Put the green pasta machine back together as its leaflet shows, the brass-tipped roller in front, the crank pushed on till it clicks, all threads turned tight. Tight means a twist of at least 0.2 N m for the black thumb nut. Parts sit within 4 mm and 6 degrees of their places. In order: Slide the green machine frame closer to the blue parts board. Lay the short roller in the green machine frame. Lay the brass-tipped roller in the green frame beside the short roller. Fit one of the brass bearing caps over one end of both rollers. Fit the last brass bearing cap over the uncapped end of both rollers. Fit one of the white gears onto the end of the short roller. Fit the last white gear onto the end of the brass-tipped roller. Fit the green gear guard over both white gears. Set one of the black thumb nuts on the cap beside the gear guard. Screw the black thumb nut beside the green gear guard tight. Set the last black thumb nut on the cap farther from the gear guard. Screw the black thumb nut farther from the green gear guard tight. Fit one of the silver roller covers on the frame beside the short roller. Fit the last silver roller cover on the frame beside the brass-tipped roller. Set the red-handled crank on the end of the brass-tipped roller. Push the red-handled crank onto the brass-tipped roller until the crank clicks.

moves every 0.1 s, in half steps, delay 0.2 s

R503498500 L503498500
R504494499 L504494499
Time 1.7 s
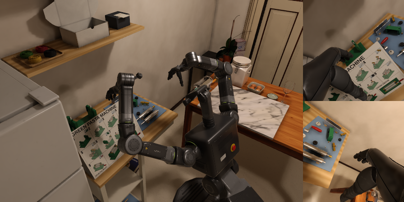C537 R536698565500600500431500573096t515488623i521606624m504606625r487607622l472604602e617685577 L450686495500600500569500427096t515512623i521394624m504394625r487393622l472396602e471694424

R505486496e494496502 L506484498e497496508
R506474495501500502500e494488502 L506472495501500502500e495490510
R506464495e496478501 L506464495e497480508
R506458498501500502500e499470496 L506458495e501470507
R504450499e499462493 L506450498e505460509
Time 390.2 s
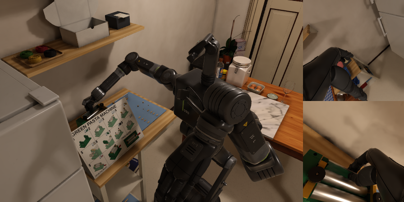C537 R387742542494600503421494561000t515540625i524553626m506555625r490543556l478542551e468663570 L513616324500600500577500564096t515512623i521394624m504394625r487393622l472396602e575631350

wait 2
Rt504518493
R504498498t502509497i498495498m500497498
Rt500499500i500501500m500501500
hold
Rt500498500i500501500m500501500
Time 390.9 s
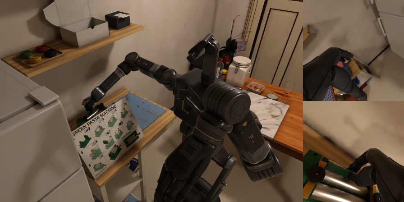C537 R387742542494600503421494561000t515539625i524553626m506555625r490543556l478542551e468663570 L513616325500600500577500564096t515512623i521394624m504394625r487393622l472396602e575631350

Rt500498500i500502500m500502500
Rt501497500i500503500m500503500
Rt501493500i500511500m500507500r500500503l500499501
Rt500493500i499507499m500504500r500497506l501498505
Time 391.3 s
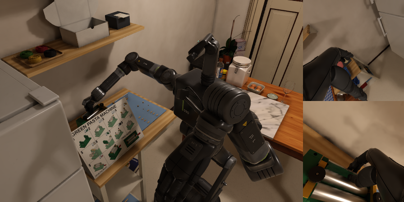C537 R388742542494600503421494561004t515537625i524555626m506557625r490543556l478542551e468663570 L513616325500600500577500564096t515512623i521394624m504394625r487393622l472396602e575631350

Rt500492500r500499504l500498504
Ri500500499r500498505l501498504
R502484499t500493500r500499505l500499504
R504466498r500498503
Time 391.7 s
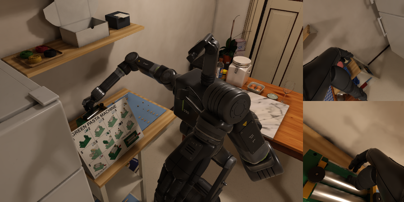C537 R387742543494600503421494561014t515533624i523563625m506562625r490541561l478540555e468663570 L513616325500600500577500564096t515512623i521394624m504394625r487393622l472396602e575631350

R507446512494502497500t500496501r500500502l500500503
R513436536487504489500t500503501r500500501
R526442563480506484500
R541460582478508480500t500502500
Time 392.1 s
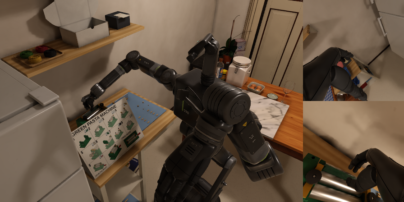C537 R388735544496600500422497562020t515527624i524562625m506562625r490540565l478539559e469661572 L513616324500600500577500564096t515512623i521394624m504394625r487393622l472396602e575631350

R554482594479508482500t500502500
R560500592481506483500
R564512590486504487500
R564520586490502490500e548476521
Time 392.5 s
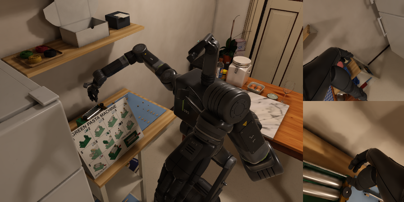C537 R397729560508599486425516565016t515531625i524562625m506562625r490540566l479539560e479652579 L513616325500600500577500564096t515512623i521394624m504394625r487393622l472396602e575631350

R566528582495500491500
R569534579
R570536578503498496500
R570538573504498498500
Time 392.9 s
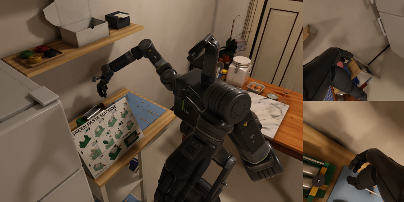C537 R409734577515597480427525564015t516531625i524562625m506562625r490540566l479539560e489647583 L513616325500600500577500564096t515512623i521394624m504394625r487393622l472396602e575631350

R569538567507496501500
R568536561509496504500e534488508
R560530551510496506500e530494509
R551526543510496506500
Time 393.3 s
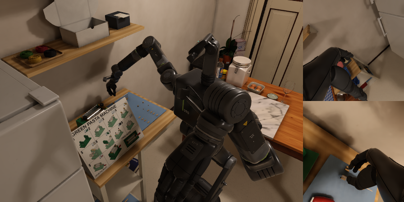C537 R423742592516597483426523563015t516531625i524562625m506562625r490540566l479539560e496642585 L513616325500600500577500564096t515512623i521394624m504394625r487393622l472396602e575631350

R540520531510496506500
R530514522507498505500
R517508511
R509502504
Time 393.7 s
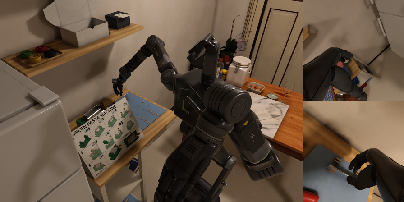C537 R433748600512599490424516563015t516531625i524562625m506562625r490540566l479539560e502641587 L513616325500600500577500564096t515512623i521394624m504394625r487393622l472396602e575631350

hold
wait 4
R498498496
R497498495
hold
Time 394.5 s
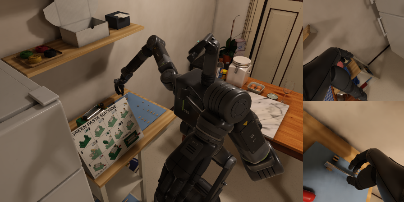C537 R434748602511599490424515563015t516531625i524562625m506562625r490540566l479539560e503641587 L513616325500600500577500564096t515512623i521394624m504394625r487393622l472396602e575631350

hold
hold
R501512497502498499500
R501524497
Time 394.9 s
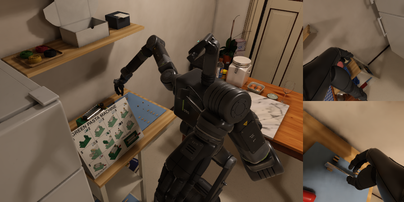C537 R434748601511599490424515563015t516531625i524562625m506562625r490540566l479539560e503641587 L513616325500600500577500564096t515512623i521394624m504394625r487393622l472396602e575631350

R501532497
R502530499
R501522497
R501516497
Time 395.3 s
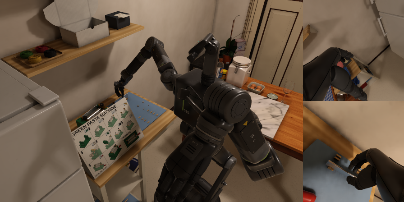C537 R434754601512599491423515562015t516531625i524562625m506562625r490540566l479539560e501644587 L513616325500600500577500564096t515512623i521394624m504394625r487393622l472396602e575631350

hold
R499500498501500502500
R499498498
Rt499506500i500496500m500495500
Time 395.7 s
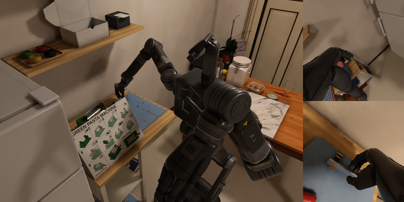C537 R434757601512599491423515562015t516531625i524562625m506562625r490540566l479539560e499646587 L513616325500600500577500564096t515512623i521394624m504394625r487393622l472396602e575631350

hold
Rt500506499i500495500m500494499
Rt500506499i500495500m500494499
Rt500505500i500495500m500495500
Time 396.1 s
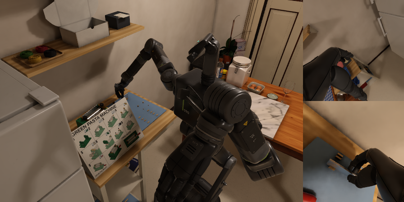C537 R434757601511599491423514562007t515536625i524559625m506558626r490540566l479539560e499647587 L513616325500600500577500564096t515512623i521394624m504394625r487393622l472396602e575631350

Rt500499500i500495500m500501500
Rt500502500i499499500m500499500
Rt501509497i499497499m500496498r500500499l500500499
Rt502516494i498495497m499493497r500500497l501500497
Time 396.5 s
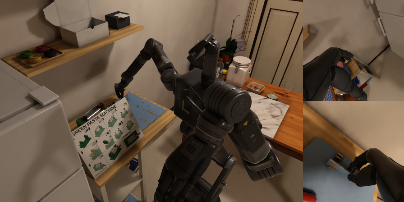C537 R434757601511599491423514562002t515537625i525554626m506555626r490540566l479539560e499646587 L513616325500600500577500564096t515512623i521394624m504394625r487393622l472396602e575631350

Rt502519493i498492497m499491496
R501494497t502517493r500500497l501501497
R501486497i498491497r500500497l501501497
R501478497r500500497
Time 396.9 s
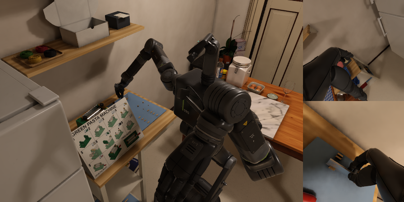C537 R434757601511599491423514562000t515540624i524555625m506554625r490540563l479539557e499647587 L513616325500600500577500564096t515512623i521394624m504394625r487393622l472396602e575631350

R501470497r500500497l500500498
R501464497
R501460497r500501497l500500498
R502468499
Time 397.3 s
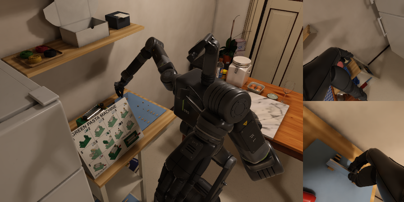C537 R434753601511599491423514562000t515540624i523554626m506554625r491540560l479540554e501644587 L513616325500600500577500564096t515512623i521394624m504394625r487393622l472396602e575631350

R501482497
Rt501516494m499491495r499501499l500501499
hold
hold
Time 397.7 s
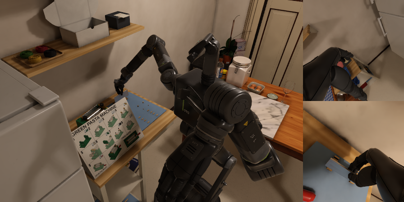C537 R434748601511599491423514562000t515540624i523554626m506554626r491541557l479540552e503641587 L513616325500600500577500564096t515512623i521394624m504394625r487393622l472396602e575631350

R504484482498500501500r500501499l500501499
R506470465496500502500
R507454446496500505500
R506444433496498505500
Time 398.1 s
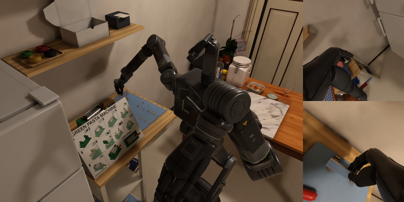C537 R434747599511599491423514562000t515540624i523554626m506554625r490542556l478541551e503640587 L513616325500600500577500564096t515512623i521394624m504394625r487393622l472396602e575631350

R503436418495496507500
R496434411496494509500e539486501
R487436407498494513500
R478438407498494513500
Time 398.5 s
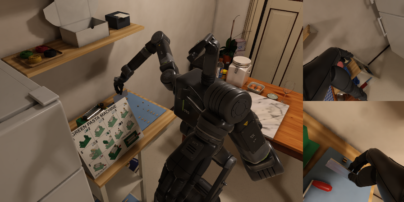C537 R435736586507599488421513561000t515540624i523554626m506554625r490542556l478541551e511635587 L513616325500600500577500564096t515512623i521394624m504394625r487393622l472396602e575631350

R471444406500492512500
R462452407504492511500
R454464404506492511500
R446472402508492510500
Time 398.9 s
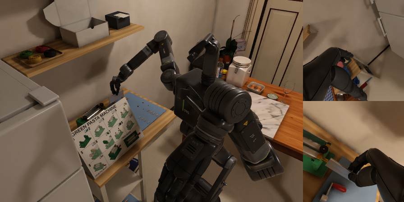C537 R430724568499599488418506557000t515540624i523554626m506554625r490542556l478541551e515635587 L513616325500600500577500564096t515512623i521394624m504394625r487393622l472396602e575631350

R441486405510492506500
R436498405511494503500
R438510413512496500500
R444518424511498499500
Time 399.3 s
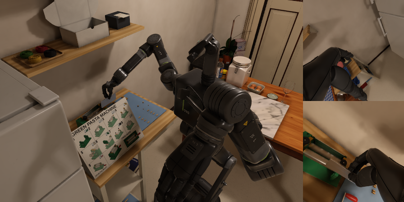C537 R420720549494600494415498552000t515540624i523554626m506554625r490542556l478541551e502640586 L513616325500600500577500564096t515512623i521394624m504394625r487393622l472396602e575631350

R453522435510498497500
R462522448507500496500
R473516464
R484512475502500499500
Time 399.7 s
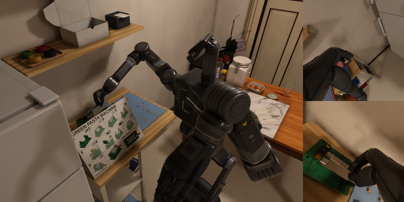C537 R409724535495600500414496551000t515540624i523554626m506554625r490542556l478541551e483650580 L513616325500600500577500564096t515512623i521394624m504394625r487393622l472396602e575631350

R492504486
R499500494
hold
hold
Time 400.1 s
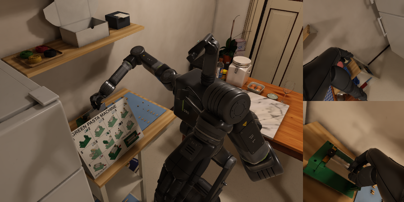C537 R405727531497600502414496551000t515540624i523554626m506554625r490542556l478541551e476655577 L513616325500600500577500564096t515512623i521394624m504394625r487393622l472396602e575631350

hold
hold
R503496501t500516494r500501500
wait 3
R502500499
